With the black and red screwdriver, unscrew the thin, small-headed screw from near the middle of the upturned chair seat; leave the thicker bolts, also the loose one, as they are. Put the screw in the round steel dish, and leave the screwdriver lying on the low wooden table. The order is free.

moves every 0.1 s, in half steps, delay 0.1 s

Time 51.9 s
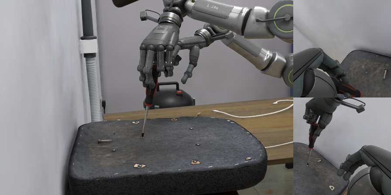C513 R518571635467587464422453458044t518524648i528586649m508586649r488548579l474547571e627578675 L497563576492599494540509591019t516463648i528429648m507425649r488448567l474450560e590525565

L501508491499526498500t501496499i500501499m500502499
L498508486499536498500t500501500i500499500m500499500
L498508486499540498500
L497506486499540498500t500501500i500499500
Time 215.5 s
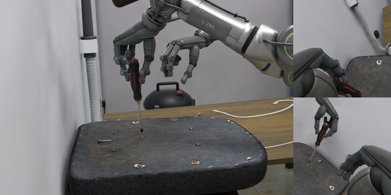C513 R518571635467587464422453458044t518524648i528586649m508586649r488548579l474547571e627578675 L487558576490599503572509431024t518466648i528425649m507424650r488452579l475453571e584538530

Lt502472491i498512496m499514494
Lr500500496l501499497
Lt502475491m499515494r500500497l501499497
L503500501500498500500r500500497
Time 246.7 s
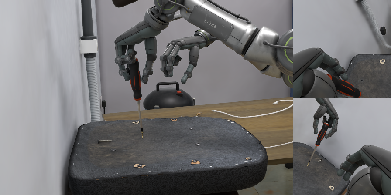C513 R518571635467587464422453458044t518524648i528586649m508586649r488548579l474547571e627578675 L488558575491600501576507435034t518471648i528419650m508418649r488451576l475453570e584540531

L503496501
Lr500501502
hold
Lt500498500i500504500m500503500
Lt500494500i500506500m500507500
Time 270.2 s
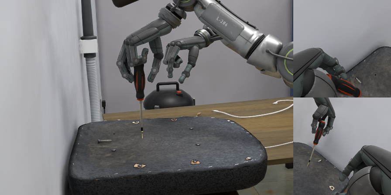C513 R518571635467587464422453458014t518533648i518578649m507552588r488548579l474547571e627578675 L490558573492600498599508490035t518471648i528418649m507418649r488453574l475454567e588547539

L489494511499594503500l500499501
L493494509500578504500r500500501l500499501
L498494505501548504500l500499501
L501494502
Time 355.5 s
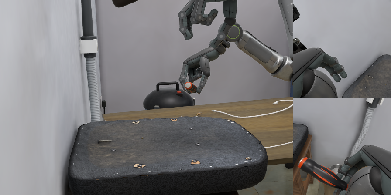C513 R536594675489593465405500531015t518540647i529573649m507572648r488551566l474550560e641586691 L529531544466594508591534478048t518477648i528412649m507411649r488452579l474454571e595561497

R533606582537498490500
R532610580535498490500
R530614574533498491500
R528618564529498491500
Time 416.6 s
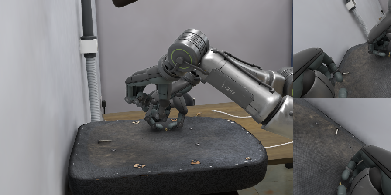C513 R507605595495600500400495497004t521540628i521573630m508551588r488548579l474546571e610581627 L494579547483597520564526428006t521461628i522427630m507448588r488452578l475454570e588576500

R503504501
R503504501
hold
R503498501t500499501
hold
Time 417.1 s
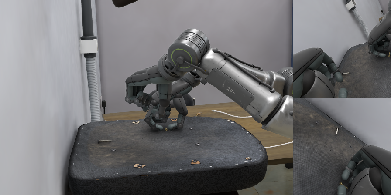C513 R507606595495600500400495497004t520540627i521573629m508551588r488548579l474546571e610581627 L494579547483597520564526428006t521461628i522427630m507448588r488452578l475454570e588576500

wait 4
Rt501499501
hold
R503500501
hold
Rt501498501
hold
Rt500498502
hold
Rt500501501i500498501
Rt500504500i500496500
Ri500496500
Rt500504500i501495500
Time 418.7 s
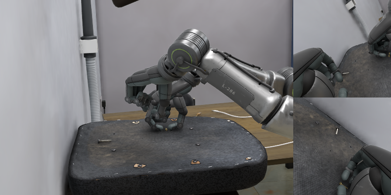C513 R507605595495600500400495497002t521541628i521571630m508551588r488548579l474546571e610581627 L494579547483597520564526428006t521461628i522427630m507448588r488452578l475454570e588576500

Rt500503500i501495500
Rt500503500i501495500
Rt500503500i500495500
Rt500499500i499500500
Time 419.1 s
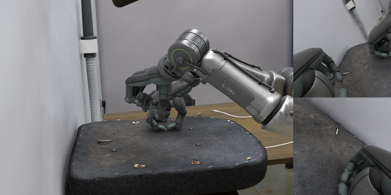C513 R507605595495600500400495497000t521545628i522566630m508551588r488548579l474546571e610581626 L494579547483597520564526428006t521461628i522427630m507448588r488452578l475454570e588576500

Rt500501499i500498499m500500498r500500498l501500499
Rt501502498i501497498m500500496r500500496l501500497
Rt501503498
R503500501t500503499m500500496r500500496l501500497
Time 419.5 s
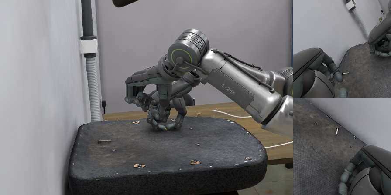C513 R506606595495600500400495497000t521546627i522564629m508552587r488548577l475547570e610581626 L494579547483597520564526428006t521461628i522427630m507448588r488452578l475454570e588576500

Rm500500496r500500497l501501497
Rm500500496r500500497
R503500501m500500496r500501497l500500497
Rm500500496r500501497l500500497
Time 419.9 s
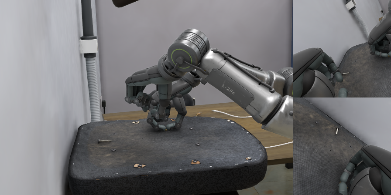C513 R506606595495600500400495497000t521546627i523564629m508552581r488547573l475547566e610581627 L494579547483597520564526428006t521461628i522427630m507448588r488452578l475454570e588576500

hold
Rm500501498r499501498l500501498
hold
hold
R503498501r500502499l500501500
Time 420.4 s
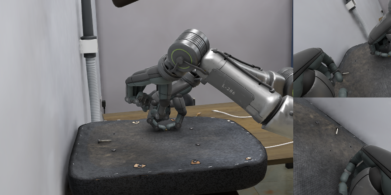C513 R506606595495600500400495497000t520546627i523564629m508553577r488549569l474548562e610581627 L494579547483597520564526428006t521461628i522427630m507448588r488452578l475454570e588576500

R503494501
R503488501
R503482501t501502499
R503476501i500499500m500500501r500500501l501500501
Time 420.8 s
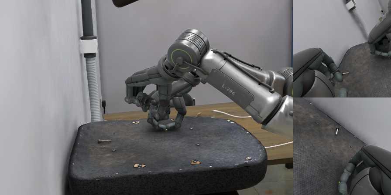C513 R507605595495600500400495497000t521547627i523563629m508553577r488550568l474549562e610581626 L494579547483597520564526428006t521461628i522427630m507448588r488452578l475454570e588576500

R503474501m500500502r500499502l501499502
R501474502m500500503
R501476502r500499502
Rt500501500l500500501
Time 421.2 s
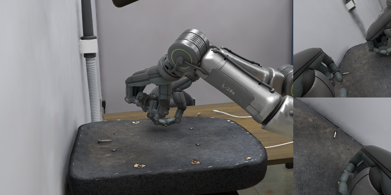C513 R506601595495600500400495497000t521547627i523563629m508552579r488550570l475548564e610579627 L494579547483597520564526428006t521461628i522427630m507448588r488452578l475454570e588576500

hold
hold
hold
R503498503487500501500i500498500
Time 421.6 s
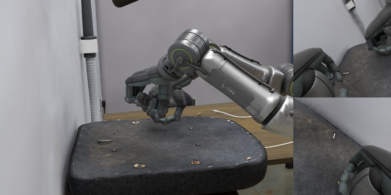C513 R506600595495600500400495497000t521547627i523563629m508553580r488549571l474548565e609578627 L494579547483597520564526428006t521461628i522427630m507448588r488452578l475454570e588576500

R503498503475500502500
R502498506463500500500i500498499r500500499
R502498506459498499500t500502499i500498499m500500499l501500499
R503498507454498499500
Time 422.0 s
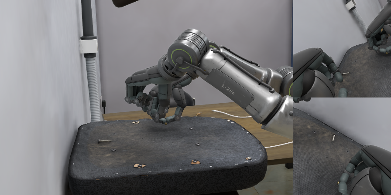C513 R506600595495599485400495498000t521547627i523562629m508553580r488549571l474548565e609581630 L494579547483597520564526428006t521461628i522427630m507448588r488452578l475454570e588576500

R502498506454496499500t500503499i500498499r500501499
R502498506456498498500m500500499l500501499
R502496506461498499500i500497499m500500498r500501498
R502496506471498499500l500501499
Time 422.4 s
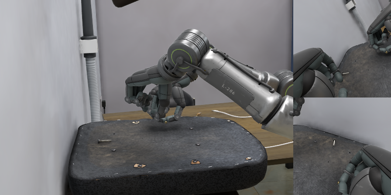C513 R506600594496592460400495498000t521548627i523562629m508553579r488550570l474549564e610586639 L494579547483597520564526428006t521461628i522427630m507448588r488452578l475454570e588576500

R503496503480498499500t500503499l500500499
R503496501t500504498
hold
R503498501498500501500
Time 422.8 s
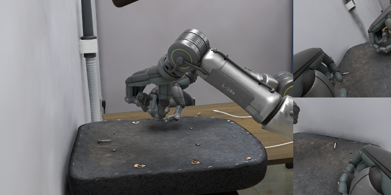C513 R507599594497587450400495497000t521547628i523562630m508553577r488550569l474549562e610588643 L494579547483597520564526428006t521461628i522427630m507448588r488452578l475454570e588576500

hold
hold
R503496501
hold
hold
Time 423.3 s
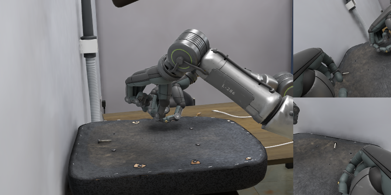C513 R507599594497586450400495497000t521548628i523562630m508553577r488550569l474549562e611588643 L494579547483597520564526428006t521461628i522427630m507448588r488452578l475454570e588576500

hold
R502496499
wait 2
R500496511501502502500 L509486505501496502500
R497494525 L515472511502490506500
R494490543501504502500 L525456518506484509500
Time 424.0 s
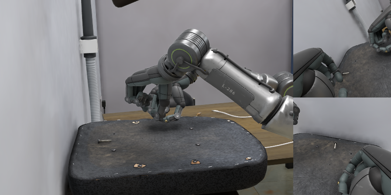C513 R506599594496586450400494497000t521548628i523562630m508553577r488550569l474549562e611588643 L494578548483597520564526428006t521461628i522427630m507448588r488452578l475454570e588576500

R491486558501504502500 L530448522506478510500
R488482576503506503500 L531442524507476512500
R483480591504508505500 L533442523507476512500
R480480601504510505500 L532442526507476512500
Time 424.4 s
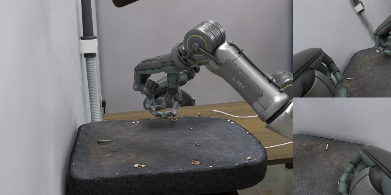C513 R505597603494587451400493500000t521548628i523562630m508553577r488550569l474549562e610588648 L498570551475595521571532437006t521461628i522427630m507448588r488452578l475454570e589580499

R479480603504510505500 L534440525507476512500
R479484603504510505500 L532440526506476510500
R479486603505510507500 L533440523506476510500
R478490601505510507500 L532442526506476510500
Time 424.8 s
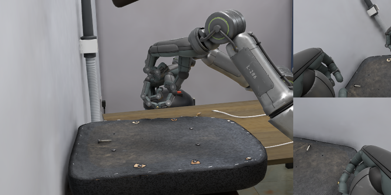C513 R500594621489588454401490505000t521548628i523562630m508553577r488550569l474549562e609585658 L503560555465591520576540450006t521461628i522427630m507448588r488452578l475454570e590583501

R476494602505510507500 L532442526507476512500
R476498602505510507500 L532442526507478512500
R475502603505510507500 L532440526507478512500
R475506603507510506500 L531440524504476511500
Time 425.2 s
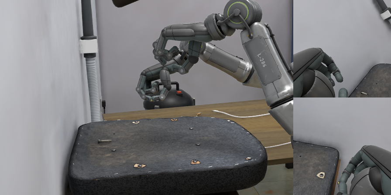C513 R496593639483589457402487511000t521548628i523562630m508553577r488550569l474549562e609583668 L508550559456588519580548463006t521461628i522427630m507448588r488452578l475454570e589584507

R474510601507510506500 L531442524504476511500
R474512601507510506500 L528450521504478509500
R473516599507508506500 L523458519506482509500
R473514599507510506500 L516470513502488506500
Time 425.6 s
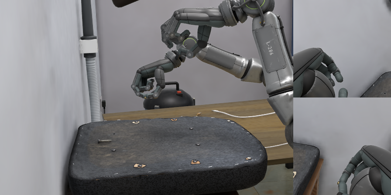C513 R491596657478590461403483516000t521548628i523562630m508553577r488550569l474549562e609579675 L513540563448584515580554476006t521461628i522427630m507448588r488452578l475454570e588583516

R473516595507510506500 L513478510501492504500
R478514584507508506500 L509488505501496502500
R483510569505506507500
R488506550504506505500
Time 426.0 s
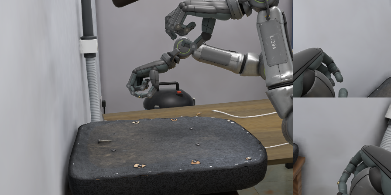C513 R485599674474590465404480520000t521548628i523562630m508553577r488550569l474549562e608572681 L515536565445582513580557482006t521461628i522427630m507448588r488452578l475454570e587582521

R492504533
R497500519
hold
hold
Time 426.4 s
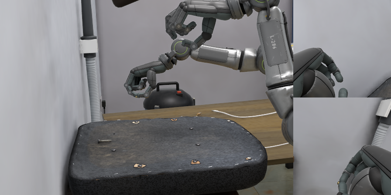C513 R483600681471590467405478522000t521548628i523562630m508553577r488550569l474549562e607566682 L515536565444582513580557482006t521461628i522427630m507448588r488452578l475454570e587582521

hold
hold
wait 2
R507498495 L501498497
hold
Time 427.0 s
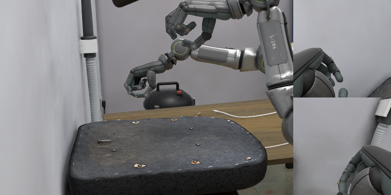C513 R483600682471590468405477522000t521548628i523562630m508553577r488550569l474549562e607566682 L515536565444582513580557482006t521461628i522427630m507448588r488452578l475454570e587582521

R507498495
hold
hold
hold
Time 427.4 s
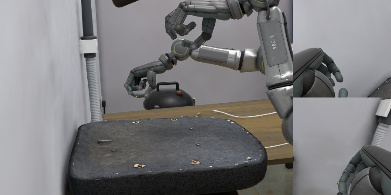C513 R483600681471590468405477522000t521548628i523562630m508553577r488550569l474549562e607567682 L515536565444582513580557482006t521461628i522427630m507448588r488452578l475454570e587582521

R506498498
R506506498t502504498e499504496 L502506499e501512502
R506518498e499516496 L502520499e501526502
R504534499e496530495 L502536499e501540502
R504548499e496542495 L502548499e501552502
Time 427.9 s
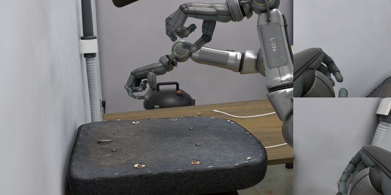C513 R483603681471590468405477522000t521548628i523562630m508553577r488550569l474549562e608569682 L515539564444582513580557482006t521461628i522427630m507448588r488452578l475454570e587583521

R504558499e498550494 L502558499e503562501
R504566500e498554494 L502566499e507572501
R504562500e498552494 L502564499e505568502
R504560499e498550494 L502560499e504564500
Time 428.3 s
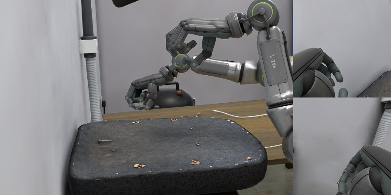C513 R483613681471590468405477522000t521548628i523562630m508553577r488550569l474549562e608578682 L515549564444582513580557482006t521461628i522427630m507448588r488452578l475454570e588593521

R504552499e498548494 L504552499e503558501
R504550499e498548494 L504552499e501558502
R504552499e499548496 L502554499e503560501
R504552500e499548496 L502554499e501558502
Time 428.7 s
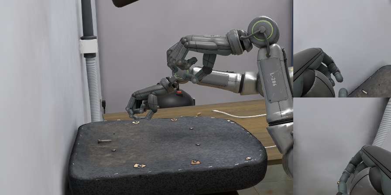C513 R483624681471590468405477522000t521548628i523562630m508553577r488550569l474549562e607588682 L515559564444582513580557482006t521461628i522427630m507448588r488452578l475454570e588604521

R504554499e499550496 L502554499e501558502
R504552499e499550496 L502554499e501558502
R504554499e499550496 L502554499e501560502
R504552499e499550496 L502552499e501558502
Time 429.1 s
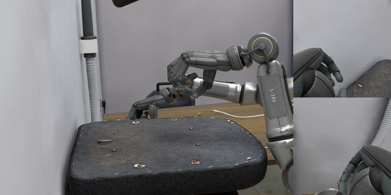C513 R483633681471590468405477522000t521548628i523562630m508553577r488550569l474549562e607598682 L515569564444582513580557482006t521461628i522427630m507448588r488452578l475454570e588614521

R504552499e499550496 L502552499e501558502
R504546499e497550497 L502546499e498552501
R504536500e497544499 L502538499e496544501
R504498499e499494496 L502498499
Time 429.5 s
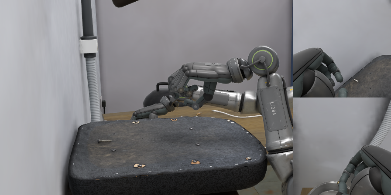C513 R483640681471590468405477522000t521548628i523562630m508553577r488550569l474549562e607606682 L515576564444582513580557482006t521461628i522427630m507448588r488452578l475454570e588622521

hold
hold
hold
R504496499
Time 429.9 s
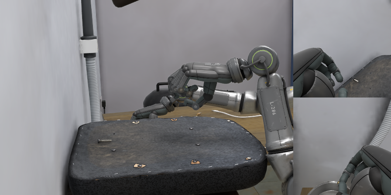C513 R483641681471590468405477522000t521548628i523562630m508553577r488550569l474549562e607606682 L515576564444582513580557482006t521461628i522427630m507448588r488452578l475454570e588622521

L502496495
L507488484500498504500
L511476470497496508500
L518462454494494513500
L524452441493492516500
